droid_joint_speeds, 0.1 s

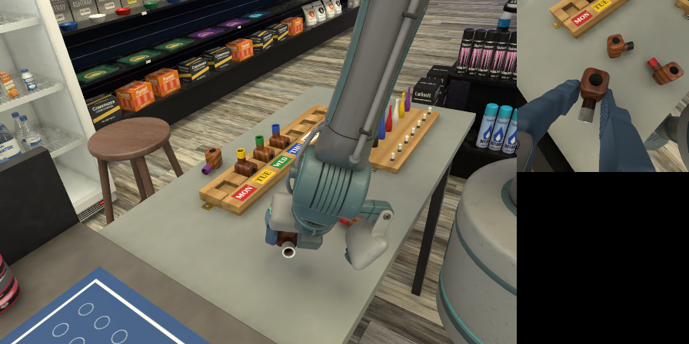R joints -68 32 131 -64 37 -10, 301 318 91, 50 -22 -84, -63 -75 -17, 37. Torso joints 248. Base. Camera -75 642 559, 69 -47 -55, -60 -80 -8

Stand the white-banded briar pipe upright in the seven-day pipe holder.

[0.42, -0.08, 0.03, 0.11, -0.22, 0.17, 0.70, 0.000, 0.000, 0.000, 0.00]
